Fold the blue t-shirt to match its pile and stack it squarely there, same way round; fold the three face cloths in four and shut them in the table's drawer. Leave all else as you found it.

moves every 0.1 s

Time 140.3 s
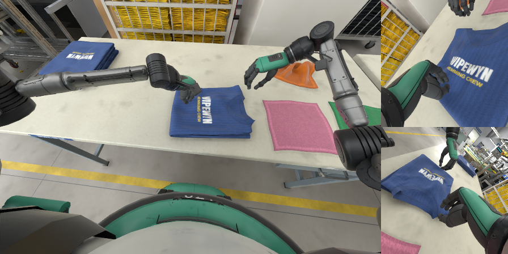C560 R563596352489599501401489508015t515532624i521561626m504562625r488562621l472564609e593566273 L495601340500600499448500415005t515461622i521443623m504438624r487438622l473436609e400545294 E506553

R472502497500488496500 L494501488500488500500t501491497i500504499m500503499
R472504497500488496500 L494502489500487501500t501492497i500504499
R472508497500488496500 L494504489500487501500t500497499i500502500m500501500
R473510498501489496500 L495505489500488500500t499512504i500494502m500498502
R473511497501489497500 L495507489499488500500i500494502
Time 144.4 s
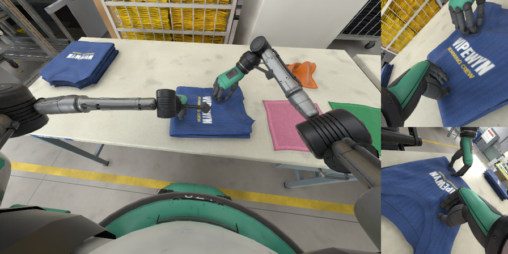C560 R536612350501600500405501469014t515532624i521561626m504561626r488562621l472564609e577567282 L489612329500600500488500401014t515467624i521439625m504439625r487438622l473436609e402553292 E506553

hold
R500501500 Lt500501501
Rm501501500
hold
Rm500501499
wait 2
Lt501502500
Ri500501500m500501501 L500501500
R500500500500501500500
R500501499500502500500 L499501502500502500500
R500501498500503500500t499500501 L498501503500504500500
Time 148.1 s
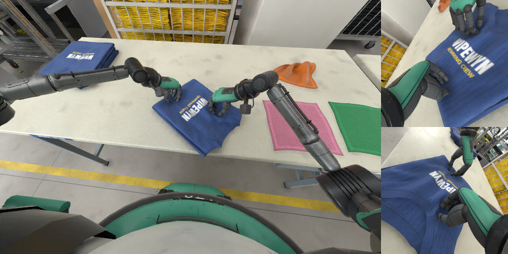C560 R526613332500600501412499548014t515532624i521561625m504562625r488562621l472564609e591585254 L479612351500600500420500440014t515468624i521439625m504438625r487438622l473436609e394544289 E506553

hold
R500502499499500500500t500499501m500500501r500501501
hold
Lt499500501
hold
hold
hold
Rm500501500r500500499
Ri501501500 Lt499501500
Rt501500499
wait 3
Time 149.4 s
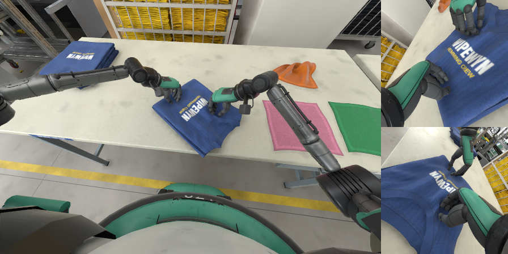C560 R526613332500600500412500548015t515532624i522562625m504562625r488563622l472564609e591585254 L479612351500600500420500440015t515468624i521439625m504438625r487438622l473436609e394544289 E506553

Rr500501501
hold
Ri499500500r500498500l500497500
Rt500505499i499497499m500499499r500494500l500495500
Rm500498499
Rt501505499
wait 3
Rt500499500r500499500l500499500
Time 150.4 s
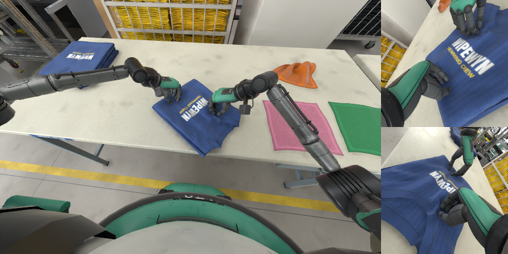C560 R526613332500600500412500548008t516536623i521559624m504560624r487557622l472558609e591585254 L479612351500600500420500440014t515468624i521439625m504438625r487438622l473436609e394544289 E506553

Rm500500501
Rt500498501i500500501
Ri500501501
hold
Ri501500500r500498500l501499500
Rm500499500
Rt500499500
Rl500499500
Rt500498500
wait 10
R500502500 L500502500500501500500
R499502498500502500500 L500502501500502500500
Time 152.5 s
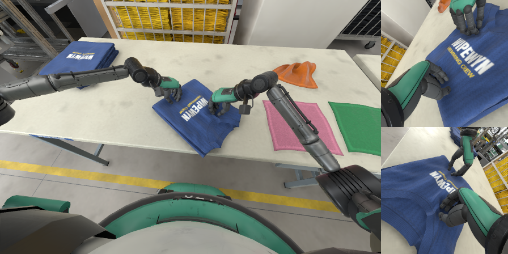C560 R526613332500600500412499548010t515534623i521559625m504559625r487555622l473556609e591585254 L479612351500600500419500441014t515468624i521439625m504438625r487438622l473436609e394544289 E506553

R498502496499504500500 L500502502500504500500
R496502494499506500500m500501501 L501501503500506500500
R495502492499507499500 L501502504500508500500
R493503490499508499500 L501502505500509500500
R492502488499509500500 L500502504500510500500
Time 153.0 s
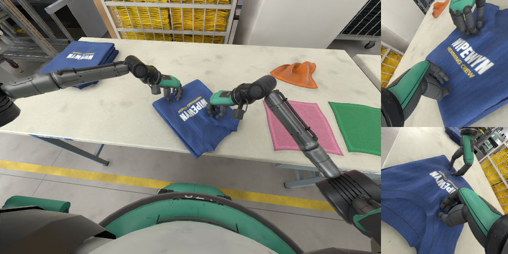C560 R524613328500600500419500559010t515534624i521559625m504559625r487555622l473556609e591586251 L480612353500600500413500451015t515468624i521439625m504438625r487438622l473436609e395544290 E506553

R491502488499510500500 L500502503500510500500
R492503488499510500500 L501502503500510500500
R491503488500510499500 L501502502500510500500
R490502487500510499500 L501502501499510500500
R490502487499510500500 L502502501499510500500
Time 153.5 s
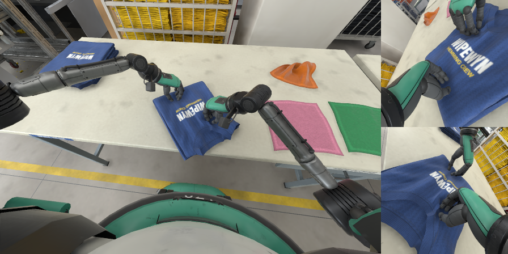C560 R519613322500600500431500572010t515534624i521559625m504559625r487555622l473556609e590589246 L480612354500600500406500467015t515468624i521439625m504438625r487438622l473436609e398546292 E506553

R490503487499510500500 L502502501500510500500
R490503487499510500500 L502502500500510500500t499500500
R490502486499510500500 L503502499500511500500
R492502486499510499500 L504502499500511500500
R493502485499510499500 L506502498500510500500
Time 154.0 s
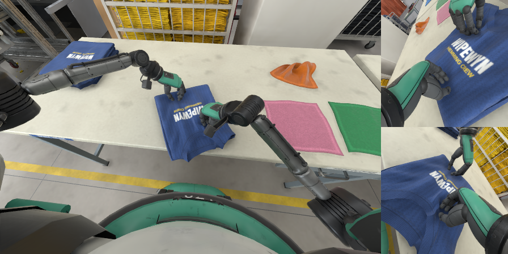C560 R515613315500600500444500583010t515534623i521559625m504559625r487555622l473556609e587593242 L481612355500600500401500485015t515468624i521439625m504438625r487438622l473436609e401547294 E506553

R493502485500509500500 L508502496499510500500
R494503485500510500500 L509502495499510500500t499499500
R494503485499510500500 L510502494500510500500
R494502484499510500500 L509502493500510500500
R493502484499510499500 L509502493500510500500
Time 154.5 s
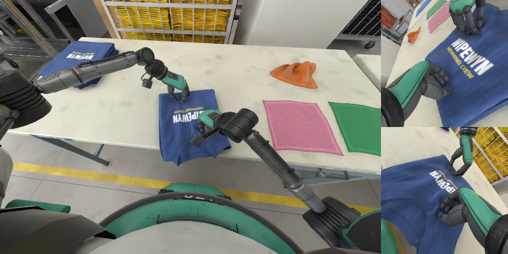C560 R511613308499600500460499591010t515534623i521559625m504559625r487555622l473556609e583596236 L485612352500600501400500502015t514468624i521439625m504438625r487438622l473436609e405549296 E506553

R493503484499509499500t500499501 L509502493499510500500t501499500
R493502485499509499500 L509502492499510500500
R494502486499509500500 L509502492499510500500
R494502487499508500500 L508502491500509500500t501499500
R496503489499506500500 L507502492500507500500t502499500
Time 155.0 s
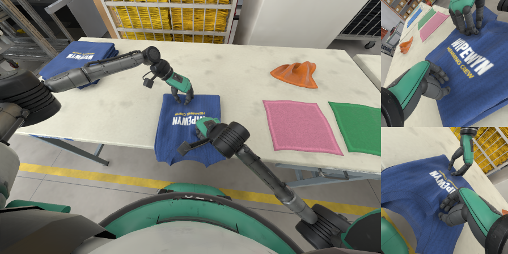C560 R508613301499600500474500597010t515534624i521559625m504559625r487555622l473556609e578598232 L489612349500600501402500517014t514468624i521439625m504438625r487438622l473436609e409550298 E506553

R496502491500505499500 L505502494499505500500
R498502494 L504501496499503500500
hold
R500503499499500500500
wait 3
R500502500
hold
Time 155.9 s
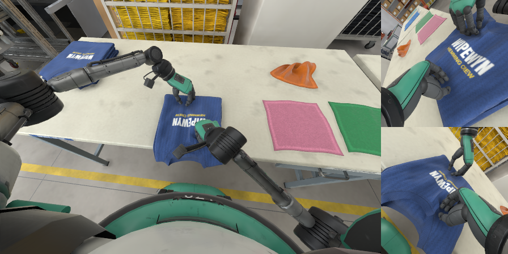C560 R507613299499600500477500597010t515534624i521559625m504559625r487555622l473556609e577599230 L491612348500600500402500521014t515468625i521439625m504438625r487438622l473436609e410550298 E506553

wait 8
Lt502500499
hold
hold
Lt501500500
hold
hold
hold
hold
Lt500499501
hold
hold
hold
L500502499
hold
hold
hold
hold
Lt501500500
hold
hold
hold
hold
Lt500501499
R500501500 L500501499t500503499i500497500m500497500r500497500l500497500
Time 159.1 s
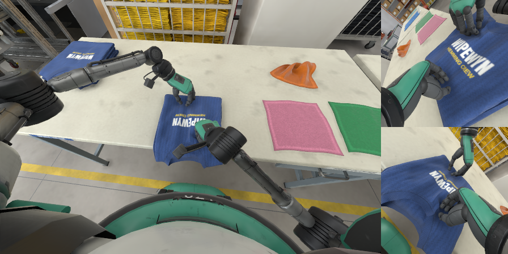C560 R507613299499600500477500597010t515534624i521559625m504559625r487555622l473556609e577599230 L491612348500600500402500521015t515468624i521439625m504438625r487438622l473436609e410550298 E506553

R500497500t499490502i500510502m500511502r499511502l498511502 L500497499t500510499i500491500m500492500r500492500l500492500
R500492501t499474501i500526502m500522502r499529502l498527501 L500491499500499500500t500517500i500486500m500487500r500490500l500489500
R501485502t500466500i499534500m500534500r500534501l498532499 L500483500500498500500t501524499i500483500m500486500r500485500l500485500
R502478505t500472499m500528499r501533497l502528495 L499478500500497500500t501523499i500483500m500485500r500482500l500482500
R505475510i500514498r501519497l501516496 L498475500499495499500t500517500i500482500m500483500r500484501l500483498
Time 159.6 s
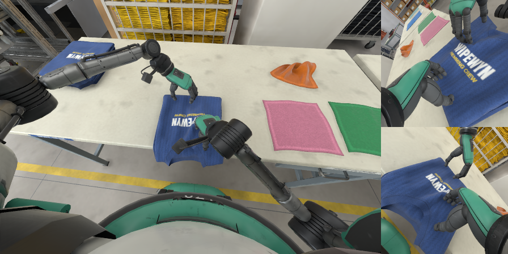C560 R508606300499600500477500597078t515500625i521593626m504593626r487593622l471592608e575599233 L490605347500600500402500518061t516494623i521417626m504419625r487418622l472414610e408548298 E506553

R508477516501500500500i500505499r500508498l502507497 L496475500499491498500t499512501i500484500m500482500r500484500l500487497
R511481520503500500500r500501500l501503499 L494480500500488496500t499506501r500489499l500492497
R514486522504501500500 L491486500500486495500r500493499e480493488
R515490523505501501500 L489490500500486494500
R516492523506501502500 L489491500500486494500
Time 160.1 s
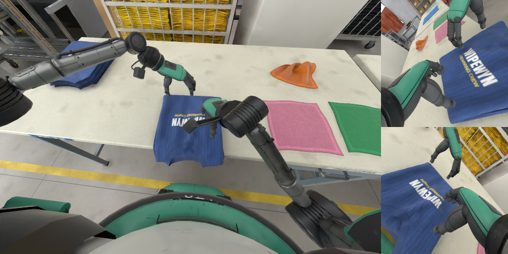C560 R514598311499600506478494597084t515497625i521596625m504596625r487597622l472596606e575598240 L487597347508600501400508496084t515503624i521404626m504404625r487404622l472403606e399545293 E506553

R516494523506501502500 L489494499500487494500
R516495522507501501500 L489495499501487493500
R515497522507500501500 L488496499501486493500
R515497522507500502500 L488497499501486493500
R516498522507501502500 L488498499502487494500
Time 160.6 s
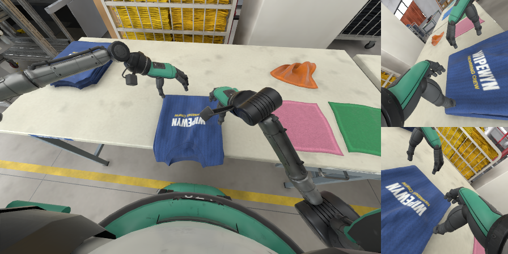C560 R523596323496598517479482596084t515497625i521596625m504596625r487597622l472596606e580596240 L481595347519598505406520472084t515503624i521404626m504404625r487404622l472403606e390544284 E506553

R516498522508501502500 L488498499502487494500
R516499522508501501500 L488499499503487494500
R516499521507501501500 L489500499503487494500
R514499520506501501500 L490500499503488494500
R512500517506501501500 L491500498502490495500
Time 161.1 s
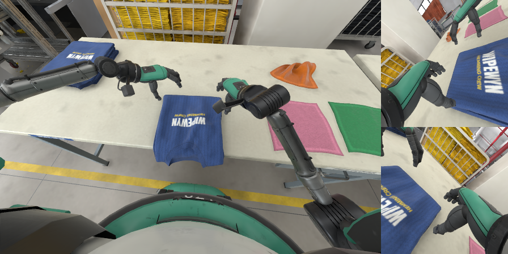C560 R530595335494596529481471594084t515497625i521596625m504596625r487597622l472596606e584594238 L476594347528595515417531454084t515503624i521404626m504404625r487404622l472403606e382543275 E506553

R509500513505501501500 L493500499502492497500
R506500508503500501500 L496500500501494498500
R503500504 L498500500
hold
R500500500
hold
B499501500
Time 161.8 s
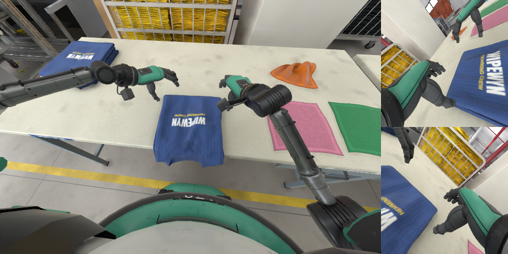C560 R532595338493594532482467593084t515497625i521596625m504596625r487597622l472596606e586594238 L474594347529594518421534449084t515503624i521404626m504404625r487404622l472403606e380542271 E506553

B493502500
B482503500
B468505499
B456508499
B447510499
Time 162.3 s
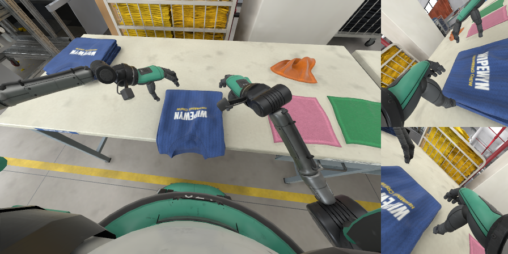C560 R532596337493595532482467593084t515497625i521596625m504596625r487597622l472596606e585594237 L474594347529594518421534448084t515503624i521404626m504404625r487404622l472403606e380542271 E506553

B440511499
B435511498
B433512498
B434511498
L500499499 B437511499
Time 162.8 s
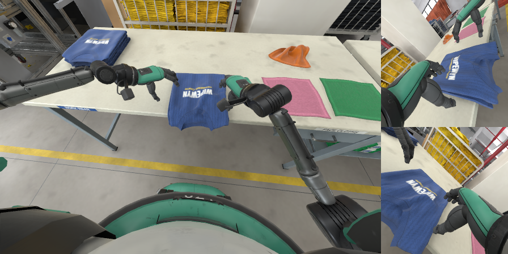C560 R532595338493594532482467593084t515497625i521596625m504596625r487597622l472596606e586594238 L474594347529594518421534449084t515503624i521404626m504404625r487404622l472403606e380542272 E506553

B443510499
B452509499
L500501502500500500500 B462507499
B474505499
B487502500
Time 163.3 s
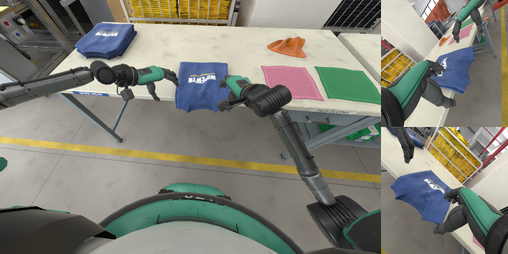C560 R532595338494594533482467592084t515497625i521596625m504596625r487597622l472596606e586594239 L474594348529594519421534449084t515503624i521404626m504404625r487404622l472403606e380542272 E506553

hold
hold
hold
hold
hold
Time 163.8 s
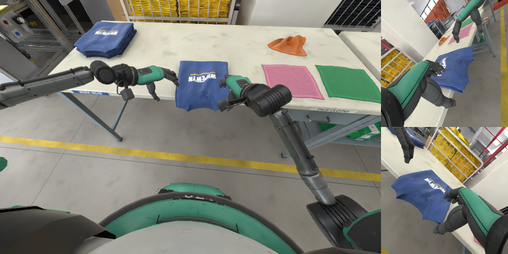C560 R532595338493594532482467593084t515497625i521596625m504596625r487597622l472596606e585594237 L474594347529594518421534449084t515503624i521404626m504404625r487404622l472403606e380542271 E506553

hold
hold
hold
hold
hold
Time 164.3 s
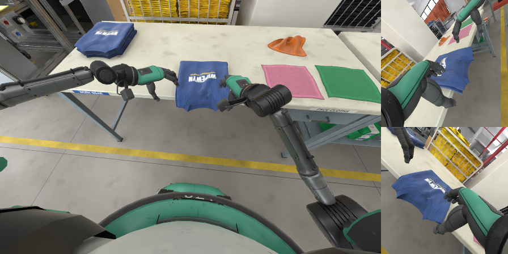C560 R532595338493594532482467593084t515497625i521596625m504596625r487597622l472596606e586594238 L474594347529594518421534449084t515503624i521404626m504404625r487404622l472403606e380542271 E506553

R501500499502500500500 L501500499501498499500
R503500498503500501500 L502501498502497497500
R506501497506501501500 L503501496503495495500
R508501496508501501500 L504502495505493494500
R509502494509501502500 L505503493506491493500
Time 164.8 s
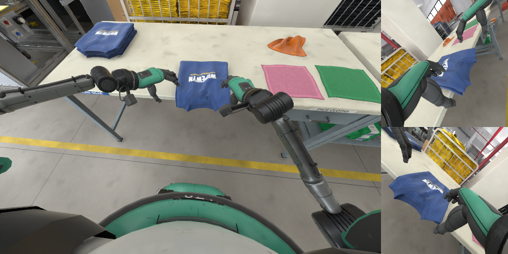C560 R534595337493592539483460590084t515497625i521596625m504596625r487597622l472596606e587594232 L475594346533591525427541445084t515503624i521404626m504404625r487404622l472403606e379542269 E506553

R509503494510502502500 L506503492507491492500
R509505494511502502500 L505504492507491492500
R508505495511501502500 L505505493507492492500
R508506495511501502500 L504506494508492492500
R508507495511501502500 L504507494509491492500
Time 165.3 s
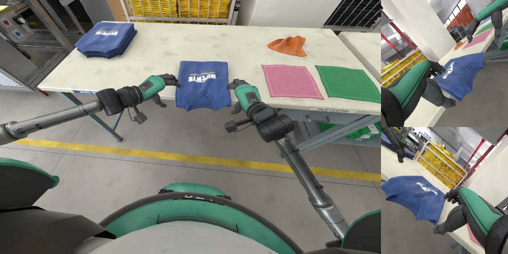C560 R538597335490582556486443581084t515497625i521596625m504596625r487597622l472596606e588594217 L478596343541582540442557442084t515503624i521404626m504404625r487404622l472403606e378555260 E506553

R507508494512501502500 L503508493509491492500
R506508494513501502500 L502509492510491492500
R505509493513501502500 L501510493511491493500
R504510493513501502500 L501511493511491493500
R504511494513501502500 L501511493511491493500
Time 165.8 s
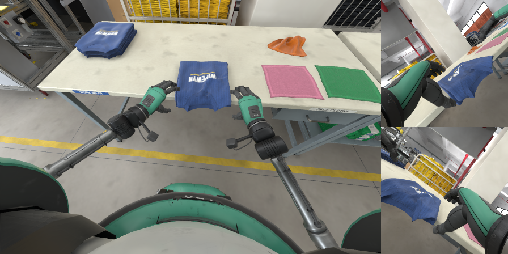C560 R541601332488568573490426567084t515497625i521596625m504596625r487597622l472596606e578595202 L480600340544567560460574446084t515503624i521404626m504404625r487404622l472403606e390581238 E506553

R503511495513501502500 L501511492511492493500
R501512495514500502500 L500511493512492493500
R500513494514500502500 L500513493512493493500
R499514494514500502500 L500515493512493493500
R499515495514500502500 L500515493512494494500
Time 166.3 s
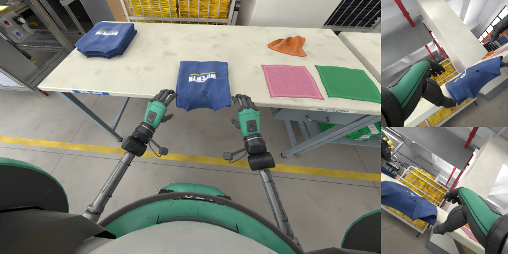C560 R542606330487548587493412547084t515497625i521596625m504596625r487597622l472596606e558597194 L479606337542548577477588458084t515503624i521404626m504404625r487404622l472403606e425597212 E506553

R499517495514500502500 L499516494512494494500
R499519495514500503500 L499517494513494494500e544502496
R499518495513500503500e490504511 L499517494513495494500e529502502
R499516495512500502500e501505512 L498515495512496494500e516502507
R500513496510500501500e506504511 L498512496510496495500e508503508
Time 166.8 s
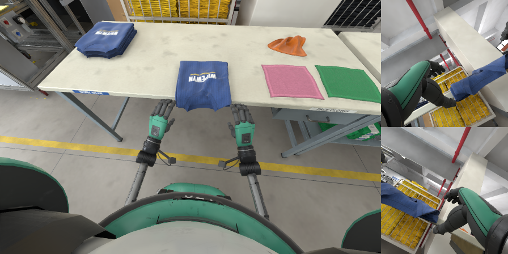C560 R541614327485525596496403525084t515497625i521596625m504596625r487597622l472596606e549598198 L478613334538525589490597477084t515503624i521404626m504404625r487404622l472403606e446598209 E506553

R500511497508500501500e506504510 L498510497507497497500e502503507
R500507499505500501500e505503507 L499506498504499499500e500502505
Le499501503
L500500500
L500500500500500500500
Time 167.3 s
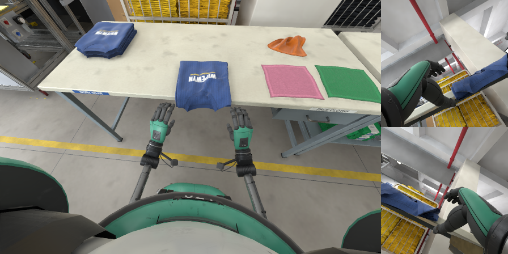C560 R541617326485517597498401517084t515497625i521596625m504596625r487596622l472596606e550599201 L477616334536517592493598484084t515503624i521404626m504404625r487404622l472403606e447599211 E506553

hold
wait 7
Lt500501500i500498500m500499500r500504500
Lt500505500i501494500m501496500r500524495l501514504
Lt500508499i502495500m501492500r501548476l505543497
Lt500508499i502494499m502491500r503549452l507557473
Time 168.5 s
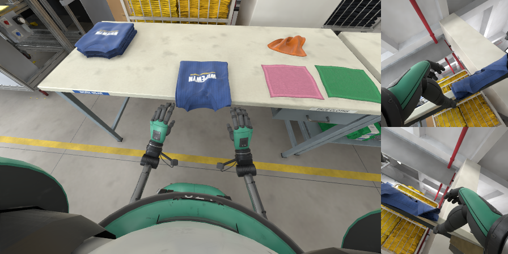C560 R541617326485517597497401517084t515497625i521596625m504596625r487596622l472596606e550599201 L477616334536517592493598484093t515508624i522398626m505400625r487430615l474421610e447599211 E506553

Li502496499r503528454l505541452
Lr502509472l502515461
Lr500501492l500500480
Lr500500498l500498494
Lr500500496l501499496
